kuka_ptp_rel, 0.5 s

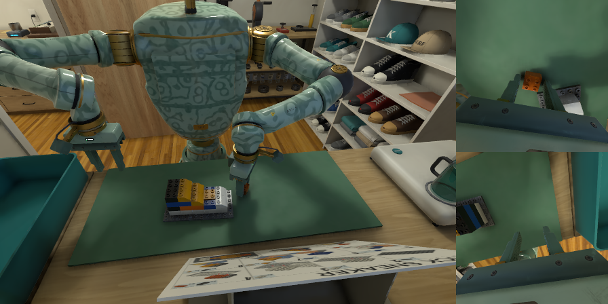R joints 111 54 -102 116 -117 102 33, 446 -239 974, 0 0 -100, -6 -100 0, 44. L joints 93 32 -99 103 110 -95 -19, 467 120 869, 0 -1 -100, 87 -50 0, 45. Torso joints 292. Base. Camera 880 21 1366, -75 9 -65, 12 99 0

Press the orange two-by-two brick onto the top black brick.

L: PTP_REL {A1 -0.11, A2 0.06, A3 0.00, A4 -0.08, A5 -0.06, A6 0.04, A7 -0.16}
L: GRIP(0.0)
